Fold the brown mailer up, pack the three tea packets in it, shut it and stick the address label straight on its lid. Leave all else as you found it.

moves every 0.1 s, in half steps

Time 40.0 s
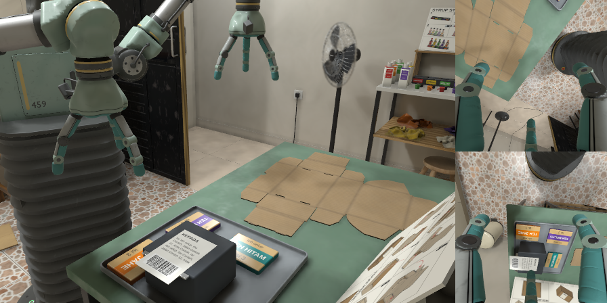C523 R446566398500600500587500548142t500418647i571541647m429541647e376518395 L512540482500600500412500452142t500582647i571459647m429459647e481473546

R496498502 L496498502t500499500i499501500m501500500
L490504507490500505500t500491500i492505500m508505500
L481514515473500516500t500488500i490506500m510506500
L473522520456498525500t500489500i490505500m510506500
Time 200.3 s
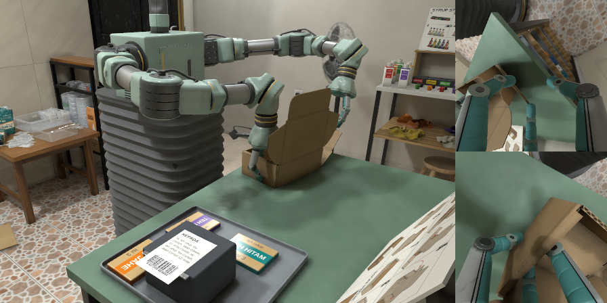C523 R527610475502600502569497572006t500478644i505498648m495497648e464545439 L588589535475592471569538561060t500538646i533481647m467481647e568533613

L497554486
L479536479
L466510470
L454484461
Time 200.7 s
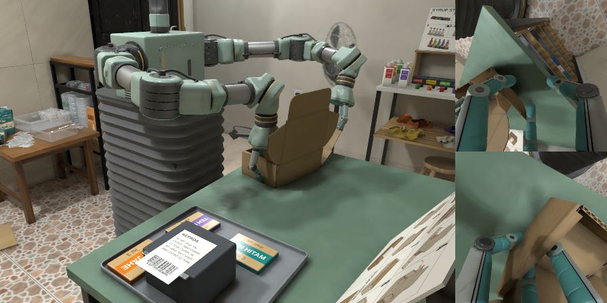C523 R527610475502600502569497572006t500478644i505498648m495497648e464545439 L585595531474592472570538561060t500538646i533481647m467481647e568537611

L450470459
L450460459
L452456461
L452456459e498466470
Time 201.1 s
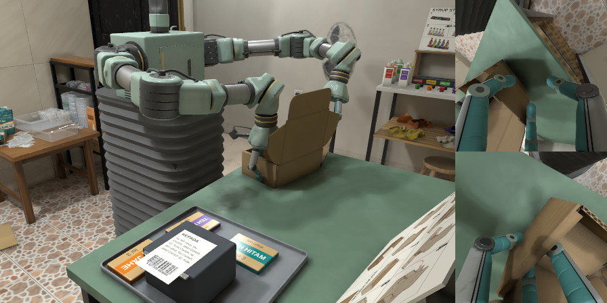C523 R527610475502600502569497572006t500478644i505498648m495497648e464545439 L578590525475593472570538561060t500538646i533481647m467481647e568534608

L451460457e498470466
L449466455
L447474455
L447482453
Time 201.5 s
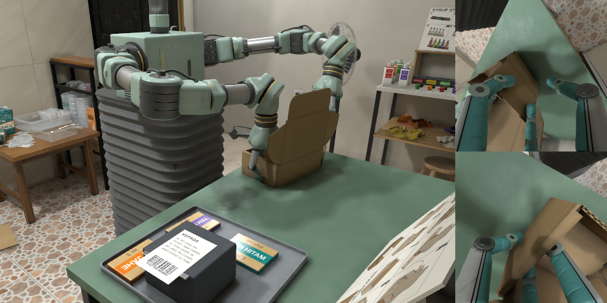C523 R527610475502600502569497572006t500478644i505498648m495497648e464546439 L572586519475593472570538561060t500538646i533481647m467482647e568529603

L445486452
L443494450
L445504452i499499499
L447514455
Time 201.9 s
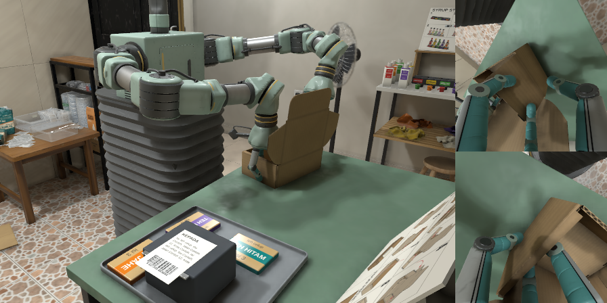C523 R527610475502600502569497572006t500478644i505498648m495497648e464546439 L562585510475593472570538561059t500538646i533482646m468482647e567528598

L452520461
L462528468
L471532476i500497500
L481528485i501496501
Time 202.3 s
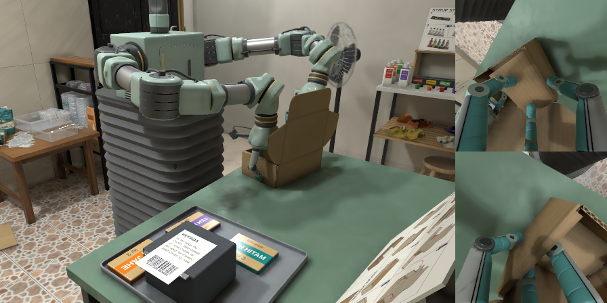C523 R527610475502600502569497572006t500478644i505498648m495497648e464546439 L557589505475593472570538561058t500538646i532483646m468482647e567530593

hold
L494506498i502496501
hold
Li502497501
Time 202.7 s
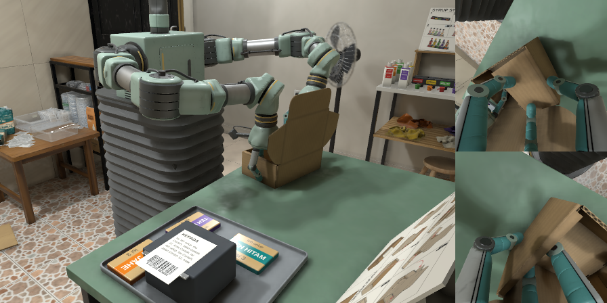C523 R527610475502600502569497572006t500478644i505498648m495497648e464546439 L556591505474592472570538561059t500538646i532481646m468482647e567531592

hold
L498500500i502497502
L496510500502500498500i503498502
L494520498504500496500
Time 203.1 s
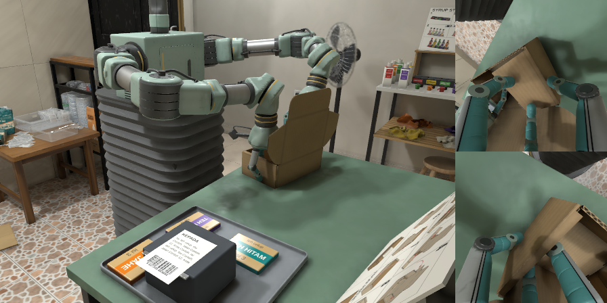C523 R527610475502600502569497572006t500478644i505498648m495497648e464546439 L556591505475593472570537561060t500538646i532479647m468482647e567531592

L494530498506498492500
L494534498509498489500
L494536498513498483500i503500500e494492466
L492536496519500477500i502501500
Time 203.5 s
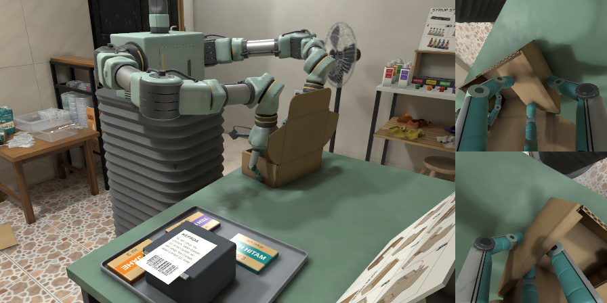C523 R527610475502600502569497572006t500478644i505498648m495497648e464546439 L556596505479595476571532563061t500538646i533479647m468482647e567532589

L492534496524500473500i502502500
L492534494526498472500i501502500
L494534494526498470500
L494534494526498472500i500502499
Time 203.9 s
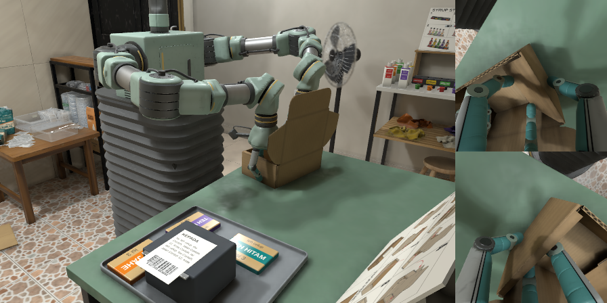C523 R527610475503600502569497572006t500478644i505498648m495497648e464545439 L555603504495599490574510566061t500538646i534479647m468481647e564528579

L498524496519498477500i500503499
hold
hold
Li499502500
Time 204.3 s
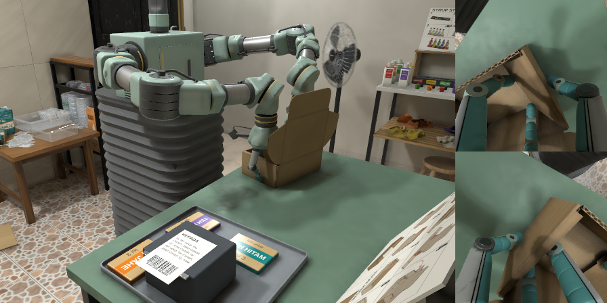C523 R527610475503600502569497572006t500478644i505498648m495497648e464545440 L555605503503600497574500567061t500538646i535481646m468481647e562526573

Li498502500
hold
Lt500496500i496502500m504502500
Lm505503500
L502500502t500499500i496502500m505503500
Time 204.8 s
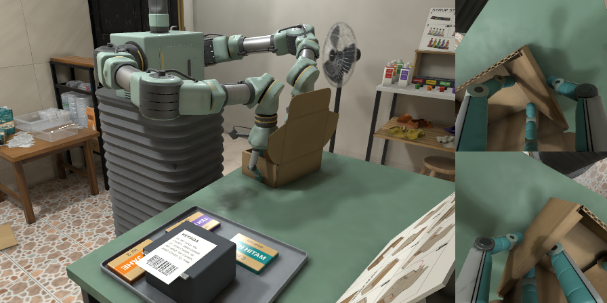C523 R527610475503600502569497572006t500478644i505498648m495497648e464545440 L555605503503600497574500567057t500537647i533481647m470482647e562526572

L502500502500502502500t500501500i496503500m505503500
L504498502i496503500m505504499
L504498502500500502500i496503500m505504499
L504498502500500502500i496503500m505504499
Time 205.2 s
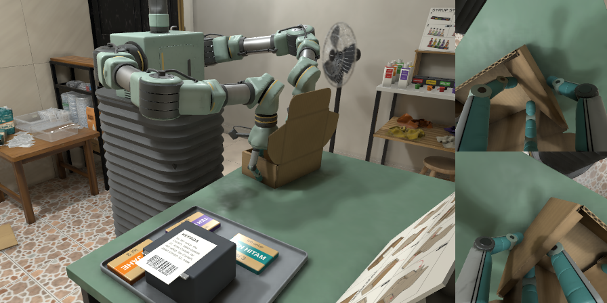C523 R527610475503600502569497572006t500478644i505498648m495497648e464545440 L556605504502600497574501567053t500538647i530483647m474484647e562527573

L506498502i495503500m505503500
L506498502500500502500i495503500m504503500
L506498502i495503500m505504500
L504498502500500502500i495504499m505504499
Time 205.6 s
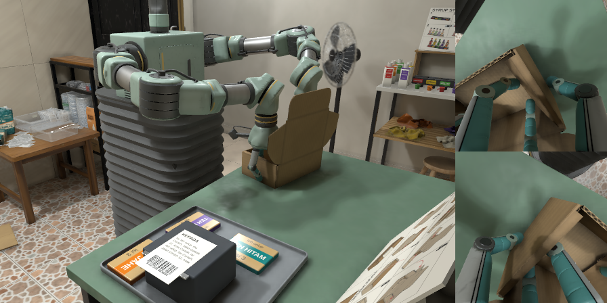C523 R527610475503600502569497572006t500478644i505498648m495497648e464545439 L557605504501600497574502567047t500538647i525485647m477486647e562527573

L504496502i495504499m505505499
L504496502502500502500i495504499m505505499
L506496502i496503500m505504499
Li496503500m505504499
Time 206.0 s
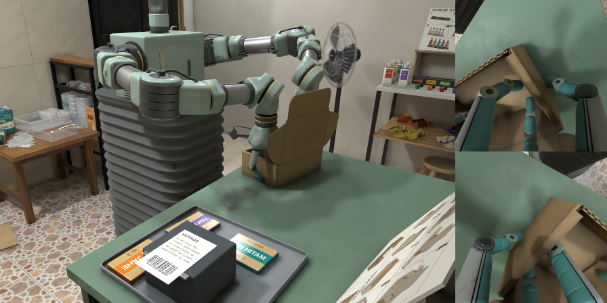C523 R527610475503600502569497572006t500478644i505498648m495497648e464545439 L558605504499600497574502567038t500538647i520488647m482488647e562527573

L506498504500500502500i496503500m505504499
Li495503500m505504500
L506498504i495504499m505504499
L504498502500500502500i495504499m505505499
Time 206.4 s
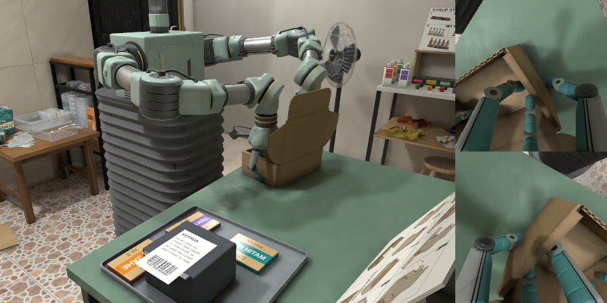C523 R527610475503600502569497572006t500478644i505498648m495497648e464545439 L558605504499600497574503567034t500538647i516490647m486490648e563528574

L504498502i495504499m506505499
L506498502i495504499
Li494505499m506506499
L504500504i494505499m507507498
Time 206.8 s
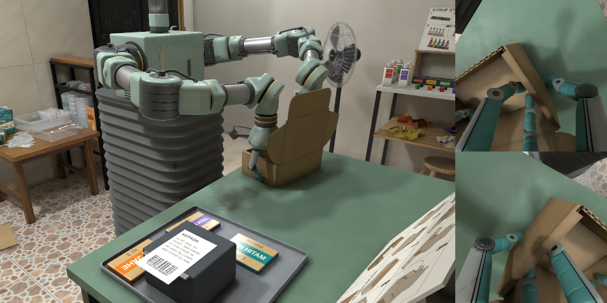C523 R527610475503600502569497572005t500478644i504498648m495498648e464545440 L559605504498600497574504567030t500538647i513490648m489491649e563528574

Li494506499m507507498
Li493506498m507507497
L502502506502500500500i492507498
L502504506t500494499i489508494m511510493
